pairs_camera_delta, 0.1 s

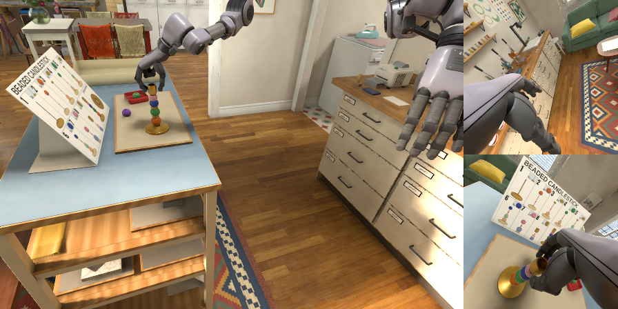R -281 -237 925, -5 80 59, -100 0 -8, 37, tips 15 21 124, 23 73 126, 5 73 125, -11 41 63, -27 38 57. L 308 -41 450, -6 81 58, 51 -48 72, 96, tips 15 12 123, 26 -105 124, 5 -106 125, -16 -106 122, -40 -102 103. Base. Camera 542, 6 -81 -58

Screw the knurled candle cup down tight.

R: position x=-1 y=+0 z=+0 rotation rx=+0.7 ry=-22.5 rz=-15.9 grip=+1 thumb thumb_x=+0 thumb_y=+0 thumb_z=+0 index index_x=+0 index_y=+0 index_z=+0 middle middle_x=+0 middle_y=+0 middle_z=+0 ring ring_x=+0 ring_y=-1 ring_z=+3 little little_x=+0 little_y=-1 little_z=+2 | L: position x=+0 y=+0 z=+0 rotation rx=-0.1 ry=+0.0 rz=+0.0 | base forward=+0 left=+0 turn_left=+0.0
